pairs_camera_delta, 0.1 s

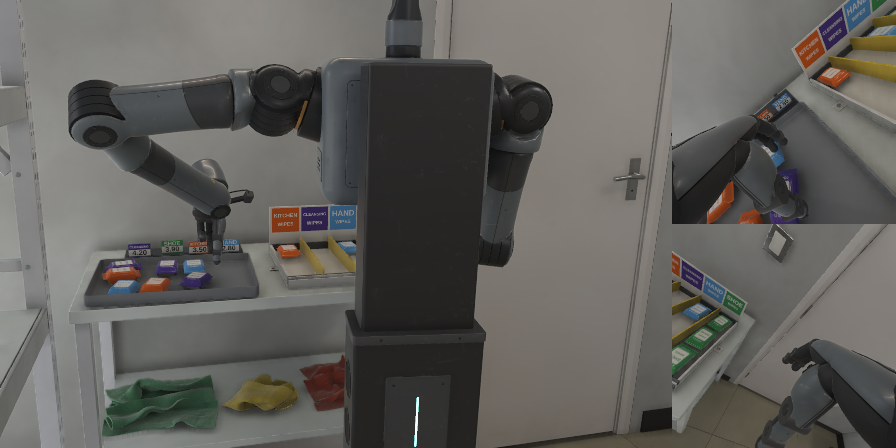R 386 -109 1549, -2 97 24, -10 -24 97, 96, tips 17 -13 122, 29 106 123, 6 107 125, -18 107 121. L -286 67 1494, -2 97 24, 23 23 -95, 79, tips 17 1 124, 28 -94 125, 6 -95 125, -13 -41 66. Base. Camera 511, 2 -97 -24

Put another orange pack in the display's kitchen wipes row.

R: position x=+0 y=+0 z=+0 | L: position x=-48 y=+6 z=-22 rotation rx=-0.1 ry=-0.2 rz=+0.2 thumb thumb_x=+0 thumb_y=+0 thumb_z=+0 index index_x=+0 index_y=+0 index_z=+0 middle middle_x=+0 middle_y=+0 middle_z=+0 ring ring_x=+0 ring_y=+0 ring_z=+0 | base forward=+0 left=+0 turn_left=+0.0
